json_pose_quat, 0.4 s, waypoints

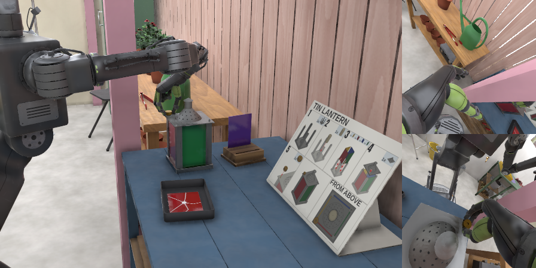R 489 -86 986, 1 -1 -100, -83 55 -1, 18, tips 15 30 124, 24 63 125, 6 63 125, -10 40 59, -21 39 53. L 328 324 1132, 31 -83 -46, -79 -49 37, 96, tips 15 12 123, 21 -106 124, 4 -106 125, -13 -107 122, -28 -104 102. Base. Camera -386 -1243 1427, 62 70 -34, 75 -66 0
{"right": {"position": [0.489, -0.086, 0.986], "rotation": [0.000, -0.474, 0.881, -0.007], "gripper": 0.018, "thumb": [0.015, 0.030, 0.124], "index": [0.024, 0.063, 0.125], "middle": [0.006, 0.063, 0.125], "ring": [-0.010, 0.040, 0.059], "little": [-0.021, 0.039, 0.053]}, "left": {"position": [0.328, 0.324, 1.132], "rotation": [0.379, 0.789, -0.330, 0.353], "gripper": 0.096, "thumb": [0.015, 0.012, 0.123], "index": [0.021, -0.106, 0.124], "middle": [0.004, -0.106, 0.125], "ring": [-0.013, -0.107, 0.122], "little": [-0.028, -0.104, 0.102]}, "base": [0.000, 0.000, 0.000]}

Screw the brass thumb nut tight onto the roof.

{"right": {"position": [0.489, -0.087, 0.988], "rotation": [0.004, -0.046, 0.999, -0.001], "gripper": 0.004, "thumb": [0.016, 0.042, 0.120], "index": [0.022, 0.059, 0.124], "middle": [0.006, 0.058, 0.123], "ring": [-0.010, 0.041, 0.057], "little": [-0.021, 0.040, 0.052]}, "left": {"position": [0.328, 0.325, 1.132]}}
